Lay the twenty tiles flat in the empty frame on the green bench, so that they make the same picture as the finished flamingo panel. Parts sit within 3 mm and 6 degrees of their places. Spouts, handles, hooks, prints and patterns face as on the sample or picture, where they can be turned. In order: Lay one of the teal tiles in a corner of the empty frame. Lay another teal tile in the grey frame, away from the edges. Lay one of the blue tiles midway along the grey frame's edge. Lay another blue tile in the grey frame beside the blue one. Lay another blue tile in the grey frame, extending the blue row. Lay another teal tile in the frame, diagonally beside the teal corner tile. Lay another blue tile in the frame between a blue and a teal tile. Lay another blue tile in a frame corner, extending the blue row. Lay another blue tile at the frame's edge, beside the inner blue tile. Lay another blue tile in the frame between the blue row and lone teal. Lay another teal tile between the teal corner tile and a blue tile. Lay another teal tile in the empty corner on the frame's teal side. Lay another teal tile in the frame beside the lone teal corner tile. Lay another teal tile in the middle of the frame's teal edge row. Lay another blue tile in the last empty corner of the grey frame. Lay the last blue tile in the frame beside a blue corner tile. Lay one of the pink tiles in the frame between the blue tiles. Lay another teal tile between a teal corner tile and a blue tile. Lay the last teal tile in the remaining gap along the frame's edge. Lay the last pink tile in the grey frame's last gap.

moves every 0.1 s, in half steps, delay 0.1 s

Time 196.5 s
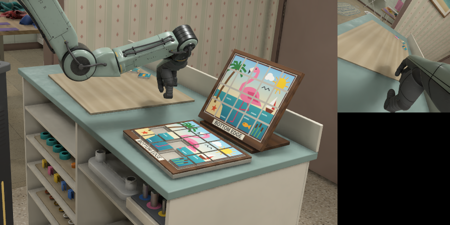C520 R505640661500600500474500597030t522522629i522590630m508552589r486548580e439601604

Re510536503
Re510536503
Re511534505
Re511532505
Re511530505
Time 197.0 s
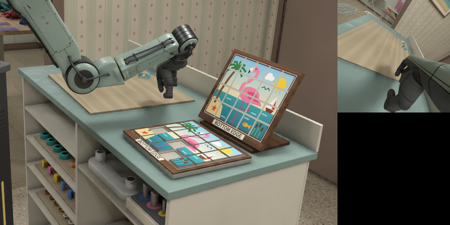C520 R505640661500600500474500597030t522522629i522590630m508552589r486548580e442611605

Re511528505
R500502500e510526503
Re508520502
Re507516504
hold
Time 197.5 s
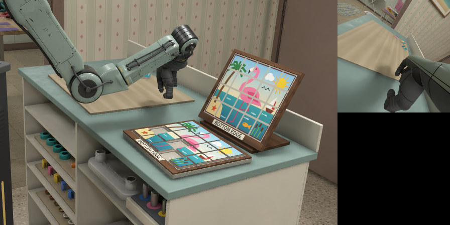C520 R505640661500600500474500597030t522522629i522590630m508552589r486548580e444617606

hold
hold
hold
R499502506500502500500
R495502516
R488500539500504500500
